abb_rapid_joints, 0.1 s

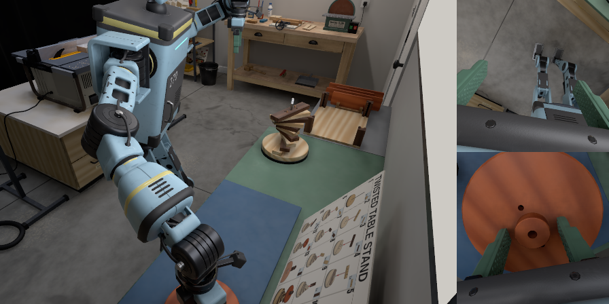R joints 96 78 -113 48 110 -67 -80, 341 -753 51, 0 0 -100, 73 -68 0, 60. L joints 121 57 -76 129 -63 106 -103, 305 238 351, 1 0 -100, 0 -100 0, 110. Torso joints 498. Base. Camera 422 -1058 687, -9 82 -57, 99 13 3
T_ROB_R: MoveAbsJ [95.6,77.8,-113.0,48.1,109.7,-67.5,-80.2], vmax, fine, tool0;
T_ROB_R: g_MoveTo 60.0;
T_ROB_L: MoveAbsJ [120.6,57.2,-75.6,129.3,-63.0,105.9,-102.8], vmax, fine, tool0;
T_ROB_L: g_MoveTo 110.0;
Set_torso [498.2];
Set_base [0.0,0.0,0.0];

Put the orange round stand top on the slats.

T_ROB_R: MoveAbsJ [95.5,77.7,-113.0,48.0,109.7,-67.5,-80.2], vmax, fine, tool0;
T_ROB_R: g_MoveTo 20.0;
Set_base [-0.1,-0.1,0.0];
